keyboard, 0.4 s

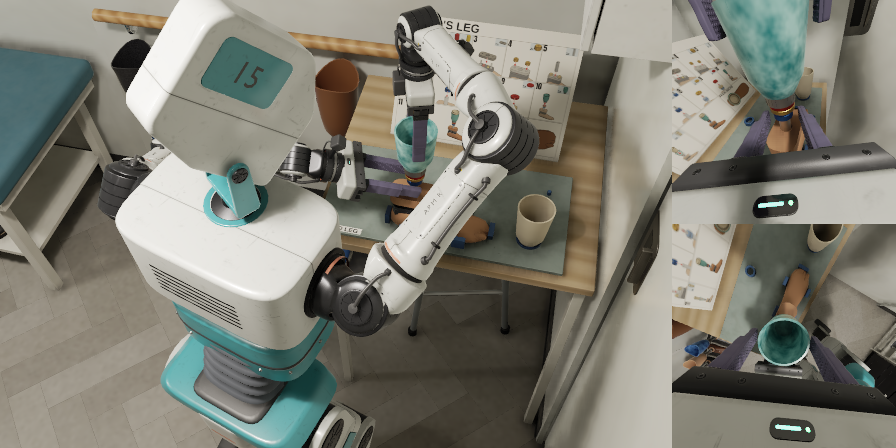R 87 991 958, 0 100 0, 3 0 -100, 97. L 82 1127 958, 93 37 5, 6 0 -100, 52. Base. Camera 1285, -6 80 60, 100 7 0

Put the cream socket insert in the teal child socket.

R> q2 L> a3 s1 z5
